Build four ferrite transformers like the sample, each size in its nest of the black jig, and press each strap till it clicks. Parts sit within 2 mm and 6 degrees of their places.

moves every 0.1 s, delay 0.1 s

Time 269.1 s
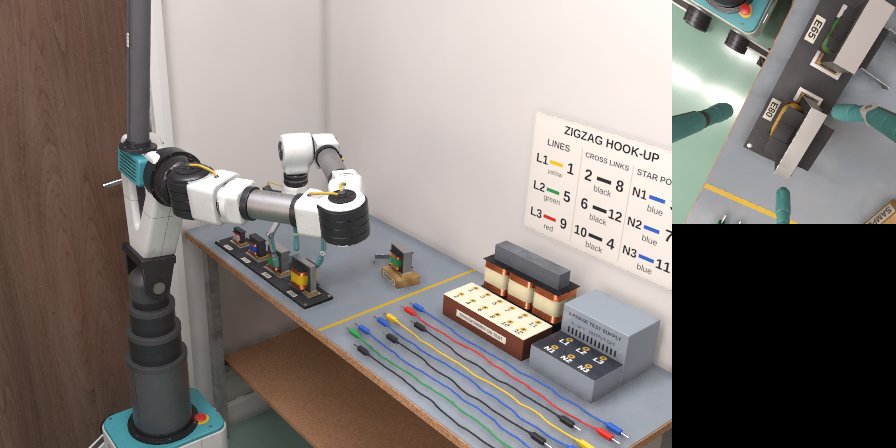C525 R476732704500600500584499555108t500439700i551529700m448529700e503666620

R529492528500529500500
R532494530500532500500
R533496531500534499500
R535497533500535499500
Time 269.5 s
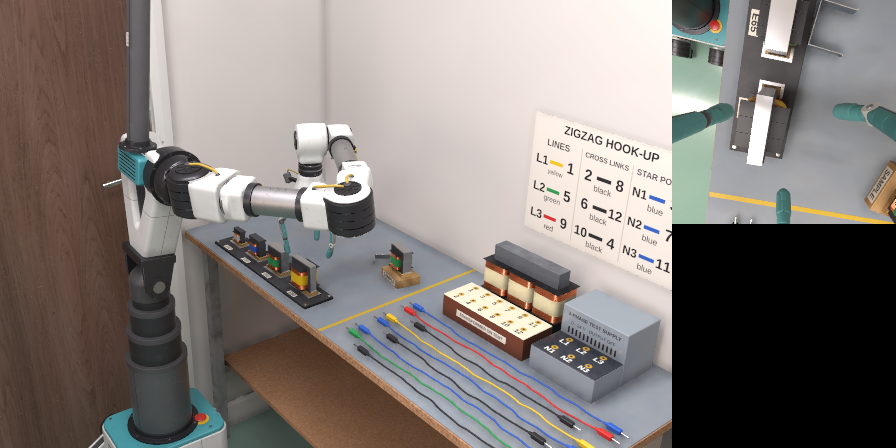C525 R486729712500600500597500526108t500439700i552530700m447530700e506665627

R536497534500537499500
R538498536500538500500e509497526
R539498536501539500500e508497528
R539499537501539499500e507495527
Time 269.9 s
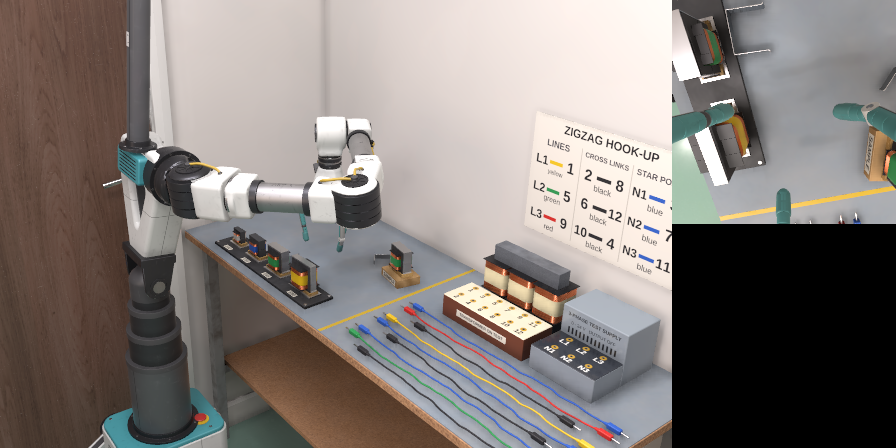C525 R498729723500600500599500484108t500439700i552530700m447530700e510664636

R539499537501539499500
R538500536500538499500
R537503535500537499500
R536506534500536499500
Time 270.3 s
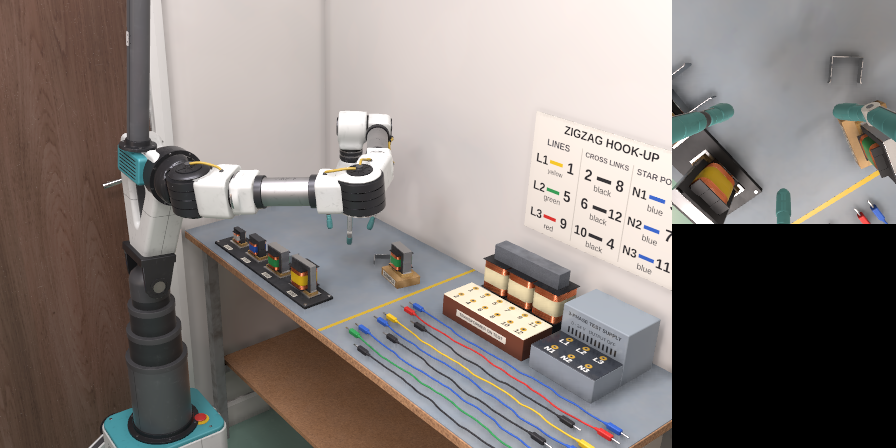C525 R513729737499600500579500439108t500439700i552530700m447530700e513663650

R534509532501535499500
R532512530501533499500
R529516527501532499500
R525520524500530499500
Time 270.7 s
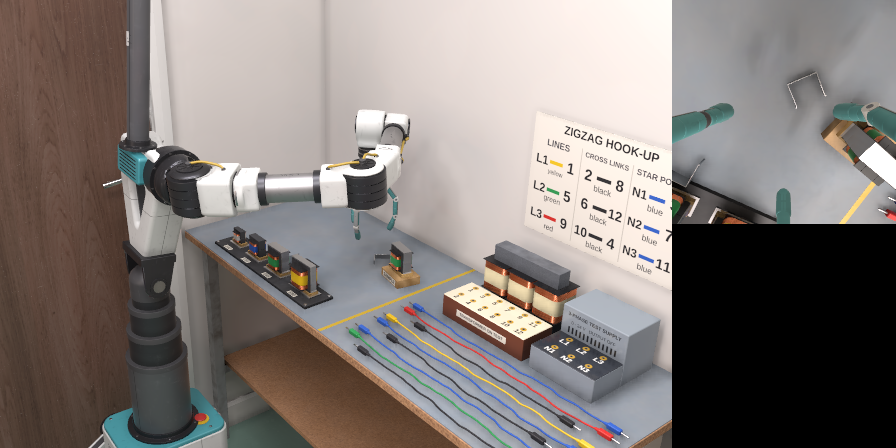C525 R523732746499600500553500415108t500439700i552530700m447530700e514664658

R520524521500529499500
R517527517500527499500
R512529512500526499500
R508529508501524499500
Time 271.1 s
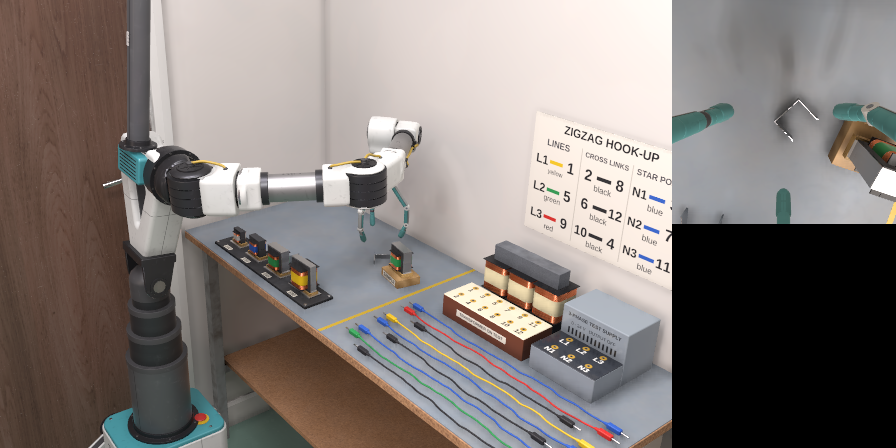C525 R532741754500600500518500402108t500439700i552530700m447530700e515668667

R504526505501519499500
R501521502501514500500
R499513501500508500500
R499506501500504500500
